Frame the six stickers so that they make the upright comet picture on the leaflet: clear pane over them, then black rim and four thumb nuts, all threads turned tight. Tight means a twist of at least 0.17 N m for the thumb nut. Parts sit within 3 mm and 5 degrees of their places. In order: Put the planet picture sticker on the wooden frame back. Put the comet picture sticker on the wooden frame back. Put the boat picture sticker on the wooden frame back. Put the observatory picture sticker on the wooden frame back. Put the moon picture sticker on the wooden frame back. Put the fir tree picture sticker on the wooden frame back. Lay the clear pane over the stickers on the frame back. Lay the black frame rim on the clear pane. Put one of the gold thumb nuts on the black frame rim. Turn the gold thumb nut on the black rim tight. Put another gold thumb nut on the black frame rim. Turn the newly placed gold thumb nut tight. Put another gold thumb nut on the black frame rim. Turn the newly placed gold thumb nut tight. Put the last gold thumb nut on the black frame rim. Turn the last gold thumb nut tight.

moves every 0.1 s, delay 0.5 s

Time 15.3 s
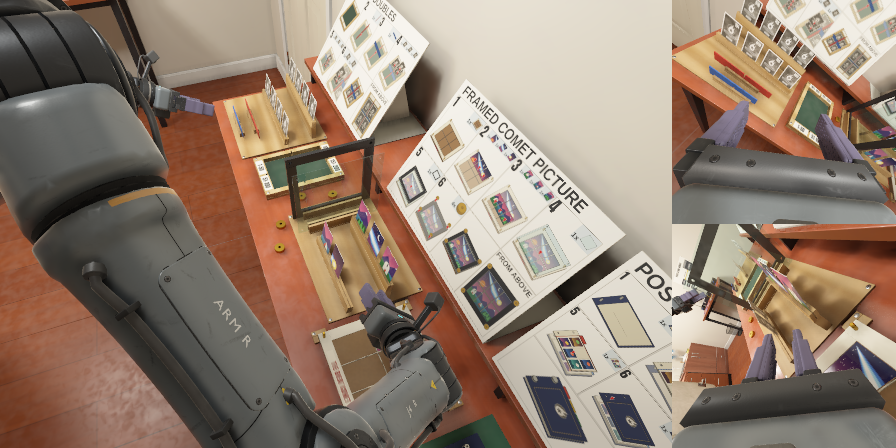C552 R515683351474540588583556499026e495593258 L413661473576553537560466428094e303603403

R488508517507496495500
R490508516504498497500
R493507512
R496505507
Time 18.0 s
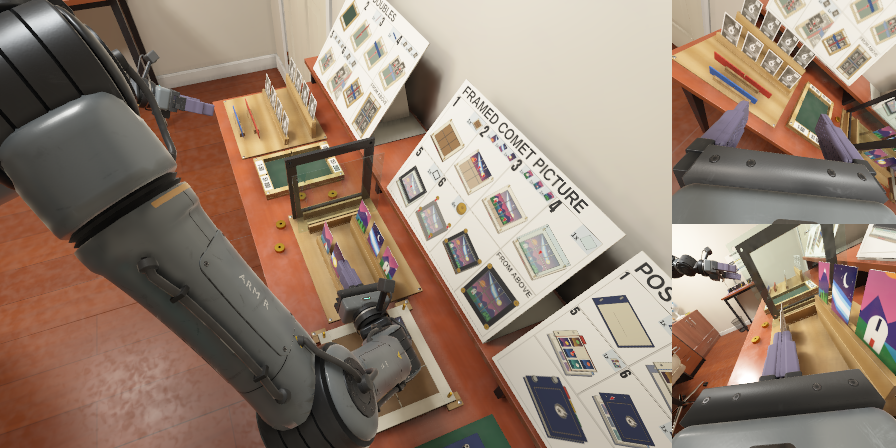C552 R503685367464514592592523532000e496603271 L413661473576553537560466427094e303603403

R521499466483513516500
R520499466484512516500
R520500466484512516500
R521502466483513517500
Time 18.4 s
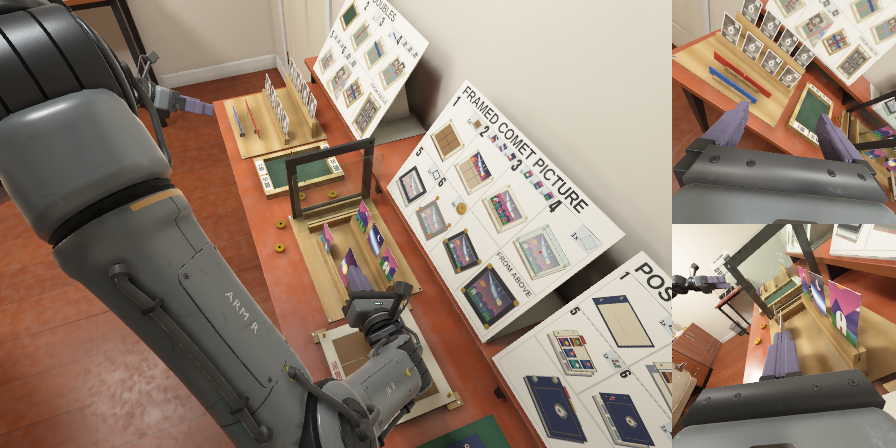C552 R510681357472526593589544514000e494595259 L413661473576553537560466427094e303603403

R521505465483513517500e503484491
R520506464483513516500e504487494
R519507464483512516500
R520507464483512517500
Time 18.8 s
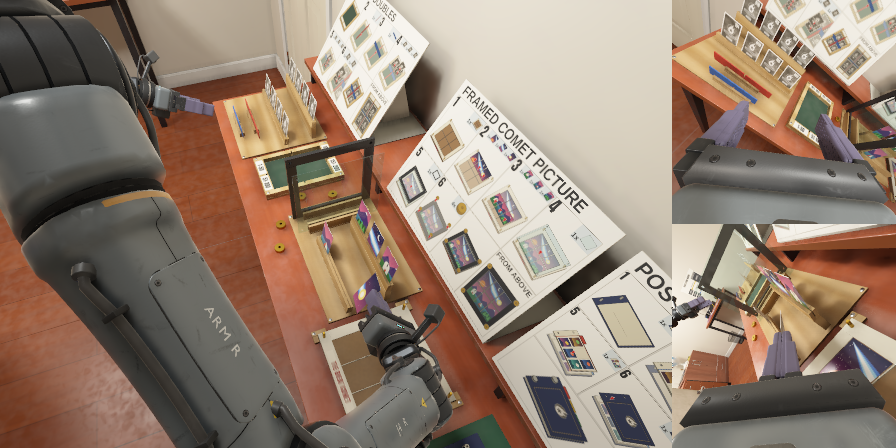C552 R520681342481544588575564484000e494585250 L413661473576553537560466427094e303603403

R520508464483513517500
R518508466483512515500
R515508470485510514500
R511509479489507510500
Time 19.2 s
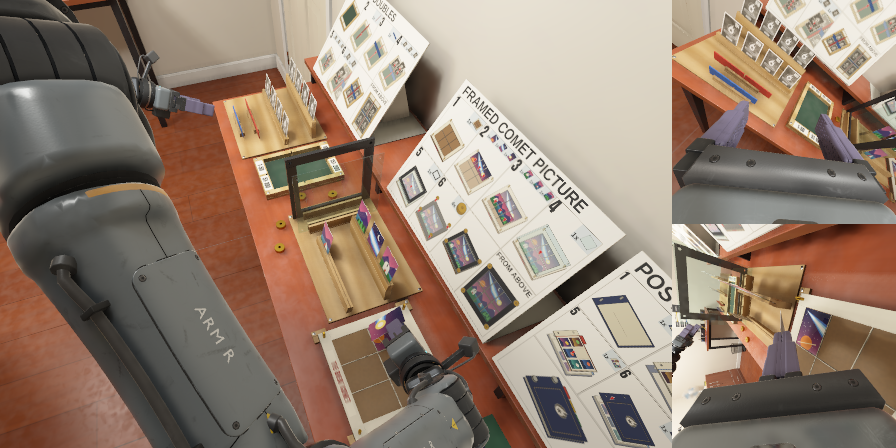C552 R529683326484562577551572453000e496579248 L413661473576553537560466427094e303603403

R507510488493505506500
R502509494
R500507498499500501500
hold
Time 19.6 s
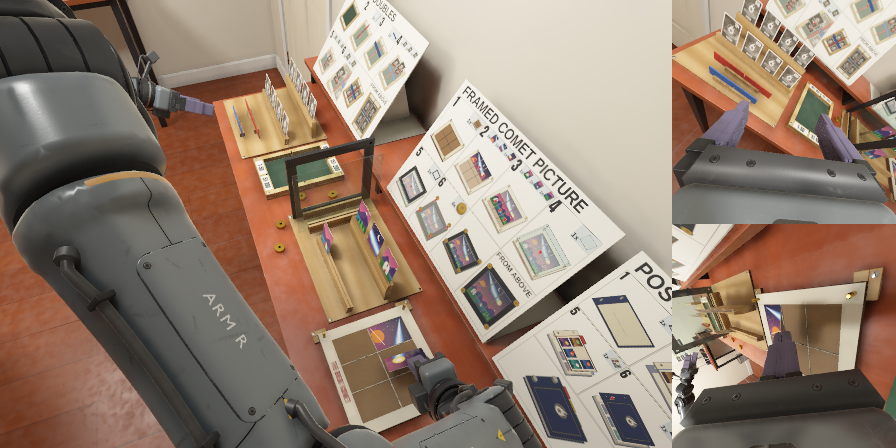C552 R537686311481575563522566428000e502577251 L413661473576553537560466428094e303603403

R500501501499500500500
hold
hold
R500501500
